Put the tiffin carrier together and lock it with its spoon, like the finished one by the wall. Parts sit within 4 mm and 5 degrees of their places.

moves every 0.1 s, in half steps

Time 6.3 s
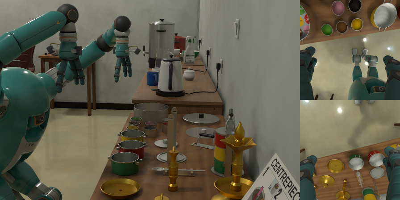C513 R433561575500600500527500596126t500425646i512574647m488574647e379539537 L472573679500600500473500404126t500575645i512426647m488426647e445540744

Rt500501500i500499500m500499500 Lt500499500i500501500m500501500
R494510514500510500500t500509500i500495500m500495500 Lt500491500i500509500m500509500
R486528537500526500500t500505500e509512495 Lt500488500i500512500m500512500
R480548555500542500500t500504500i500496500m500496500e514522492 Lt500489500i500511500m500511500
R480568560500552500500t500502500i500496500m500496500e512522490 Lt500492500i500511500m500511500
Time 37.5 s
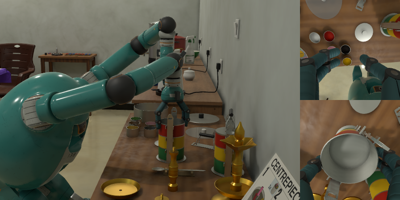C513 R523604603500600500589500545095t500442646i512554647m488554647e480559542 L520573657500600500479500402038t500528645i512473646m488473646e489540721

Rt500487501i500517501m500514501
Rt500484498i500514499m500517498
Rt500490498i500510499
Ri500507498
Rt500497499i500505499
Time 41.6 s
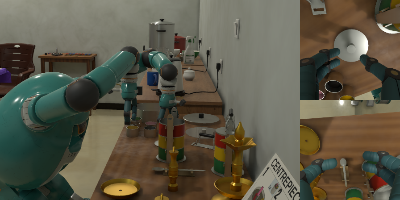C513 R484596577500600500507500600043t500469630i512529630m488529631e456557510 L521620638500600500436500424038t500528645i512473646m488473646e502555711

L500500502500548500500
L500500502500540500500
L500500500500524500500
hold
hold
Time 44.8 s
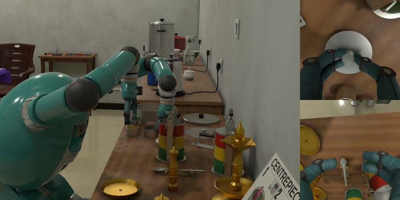C513 R484596577500600500507500600043t500469630i512529630m488529631e456557510 L521630638500600500416500445015t500515645i512483646m488483646e505560710

L500440500
L500420498
L500406498500502500500e485460497
L499396496500504500500e483456496
R500500500 L499396494e485458487
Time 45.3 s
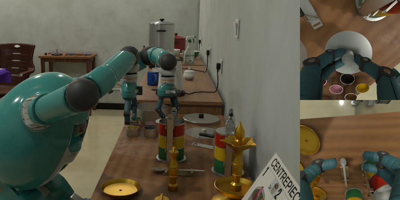C513 R484596577500600500507500600043t500469630i512529630m488529631e456557510 L521606637500600500416500446015t500515645i512483646m488483646e501552710

L499400488500502502500
L502400481500504500500
L502406473500504500500
L502414463500504500500
L504438452
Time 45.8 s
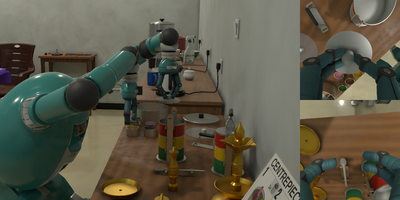C513 R484596577500600500507500600043t500469630i512529630m488529631e456557510 L521581630500600499414499449015t500515645i512483646m488483646e499543701

L504464444500502500500e499478439
L507488429500502500500e501486428
L508502414500502500500e504494415
L509512408
L508516412500502498500
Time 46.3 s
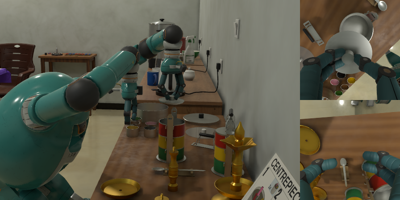C513 R484596577500600500507500600043t500469630i512529630m488529631e456557510 L523580609499600500413499450015t500515645i512483646m488483646e500540680

L506516431
L502510453500502500500
L501504477
L501502494
hold
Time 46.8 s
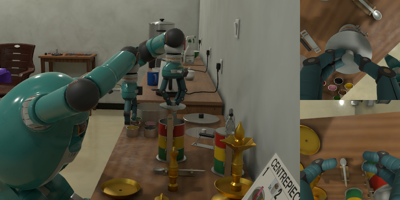C513 R484596577500600500507500600043t500469630i512529630m488529631e456557510 L524582600499600500413500451015t500515645i512483646m488483646e500542669

hold
L500502498499500496500
L500508498499500494500
L498516498
L498524498500500498500
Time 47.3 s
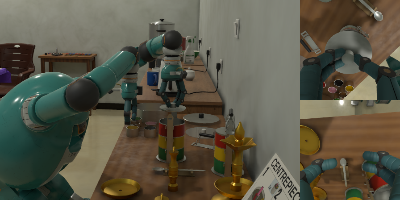C513 R484596577500600500507500600043t500469630i512529630m488529631e456557510 L524585600502600500413502451015t500515645i512483646m488483646e500542670

L500540498
L502552500
L500546502
L500532500e504506507
L500522500
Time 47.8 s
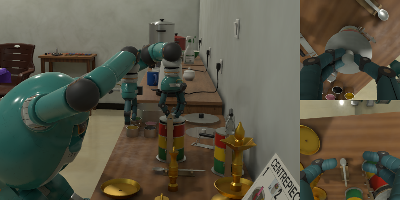C513 R484596577500600500507500600043t500469630i512529630m488529631e456557510 L524596600503600500413502451015t500515645i512483646m488483646e503546672

L500514500
L500508500
hold
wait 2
Lt500494498i500505498m500505499
L500498500t500499500i500501500m500501500
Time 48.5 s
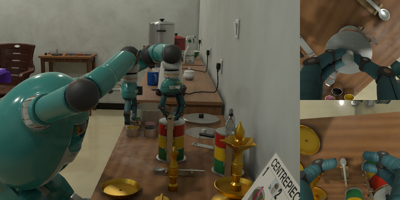C513 R484596577500600500507500600043t500469630i512529630m488529631e456557510 L524597600502600499413502451015t500515645i512483646m488483646e503547673

Lt500501500i500498500m500498500
L500498500t500503500i500497500m500497500
Lt500503500i500496500m500496500
Lt500510500i500493500m500492500
Lt500510500i500493500
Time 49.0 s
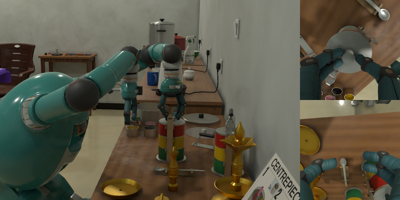C513 R484596577500600500507500600043t500469630i512529630m488529631e456557510 L524597600502600499413502451025t500520646i512478647m488478647e503546673

L500492500t500504500i500499500m500499500
L500466500500498500500m500502500
L503444503500496498500
L515440513502490498500
L534452527503484495500
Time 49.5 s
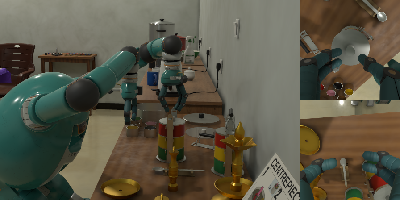C513 R484596577500600500507500600043t500469630i512529630m488529631e456557510 L525587601504600500415503448031t500524646i512477647m488477647e501543672

L561470544505480495500
L578486557505478495500
L585504564507476494500
L585518562507478492500
L580536559507478492500
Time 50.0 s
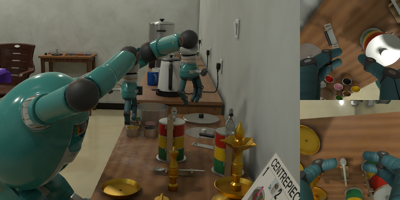C513 R484596577500600500507500600043t500469630i512529630m488529631e456557510 L545585616508599506427510432031t500524646i512477647m488477647e502544675

L573552556507476494500
L561570548507476494500e515528513
L552584540507478494500e514530516
L538594535507478494500
L528590527505480495500
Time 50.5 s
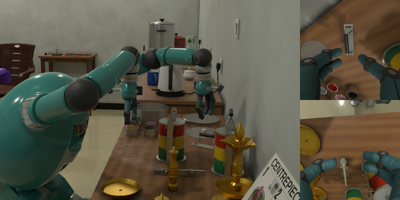C513 R484596577500600500507500600043t500469630i512529630m488529631e456557510 L560604629511598514443518420031t500524646i512477647m488477647e507552678

L518574519503484497500
L508550510503490497500
R500500500 L503524503
hold
hold
hold
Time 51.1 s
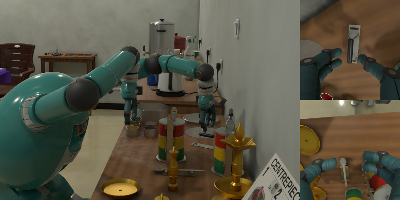C513 R484596577500600500507500600043t500469630i512529630m488529631e456557510 L563616631512598518451521416031t500524646i512477647m488477647e509557679

hold
L499518504500498502500
L500534508
L500536510500498502500
L502528508
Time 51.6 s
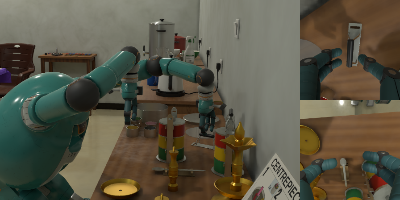C513 R484596577500600500507500600043t500469630i512529630m488529631e456557510 L563622633510598518451521415031t500524646i512477647m488477647e509560681

L501526506
L503524505
L503514503
hold
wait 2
Lt500494500i500505500m500505500
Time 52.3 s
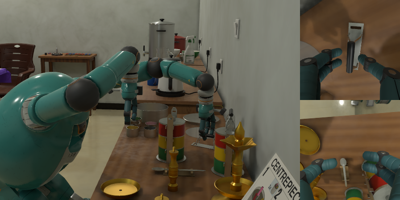C513 R484596577500600500507500600043t500469630i512529630m488529631e456557510 L563626634510598518451521415030t500524646i512477647m488477647e510562682

hold
Lt500494500i500505500m500505500
Lt500494500i500505500m500505500
Lt500494500i500505500m500505500
Lt500494500i500505500m500505500
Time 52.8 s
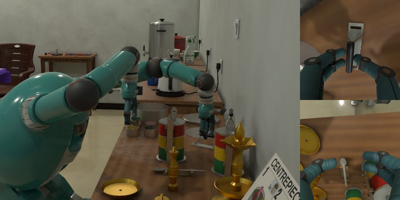C513 R484596577500600500507500600043t500469630i512529630m488529631e456557510 L563626634510598518451521415013t500515646i512485647m488485647e510562682

Lt500494500i500505500m500505500
Lt500498499i500501500m500501500
Lt500493497i500505498m500505498
Lt500487494i500510496m500509496
Lt500483491i500513494m500513494
Lt500484492m500512495
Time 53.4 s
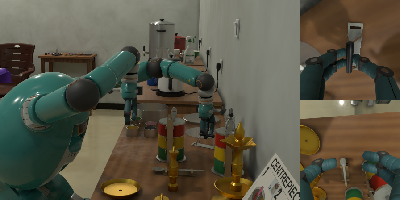C513 R484596577500600500507500600043t500469630i512529630m488529631e456557510 L563626634510598518451521415008t500512645i512487646m488486646e510562682

L500494500t500484492i500513495m500513495
L500482500
L497462497500508500500
L491442494500522500500
L481424486500538500500
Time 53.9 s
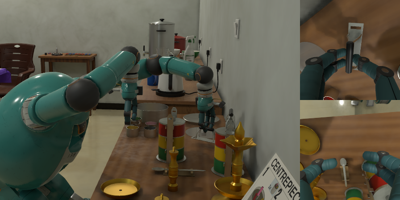C513 R484596577500600500507500600043t500469630i512529630m488529631e456557510 L562616633512598517442520421008t500512645i512487646m488486646e509559682

L471412478500548500500
L462406467500554500500e478452505
L456406464500554500500e477450499
L453410461500552500500
L450412459500552500500
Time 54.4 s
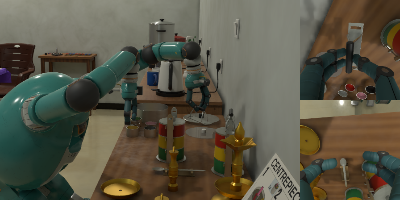C513 R484596577500600500507500600043t500469630i512529630m488529631e456557510 L551592623519598509412521457008t500512645i512487646m488486646e504547683

L448416456500554500500
L443418453500554500500
L440428449500556500500
L435440446500558500500
L438464448500548500500
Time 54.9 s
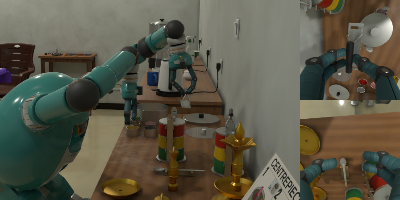C513 R484596577500600500507500600043t500469630i512529630m488529631e456557510 L535573610521598499402521506008t500512645i512487646m488486646e499539679

L440488449500534500500e490488482
L450508456500520500500e492490481
L460512466
L475510477
L488504490
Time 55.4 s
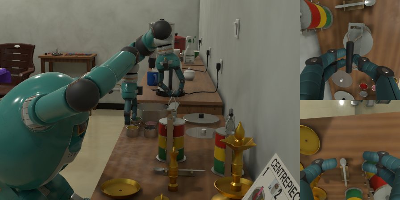C513 R484596577500600500507500600043t500469630i512529630m488529631e456557510 L525574600521598496404521518008t500512645i512487646m488486646e497536674

hold
L500500500
hold
L500502500
L498506500500502498500
L496510501
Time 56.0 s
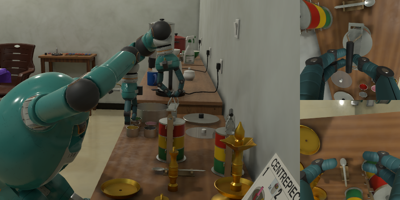C513 R484596577500600500507500600043t500469630i512529630m488529631e456557510 L524575600521598496404522518008t500512645i512487646m488486646e497537674

L496510501500502498500
L498510500500500498500
L498510500
L498512500
L500512500
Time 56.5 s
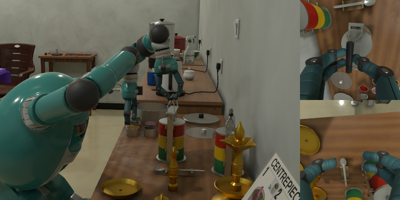C513 R484596577500600500507500600043t500469630i512529630m488529631e456557510 L524578600522597496404523519008t500512645i512487646m488486646e498538675

L500512500
L500510500
L500510500
L500512500
L500512500
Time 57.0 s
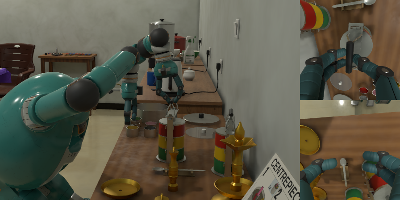C513 R484596577500600500507500600043t500469630i512529630m488529631e456557510 L524581600522597496404523519008t500512645i512487646m488486646e499539676

L500510500
L500510500
L500510500
L500508500
hold
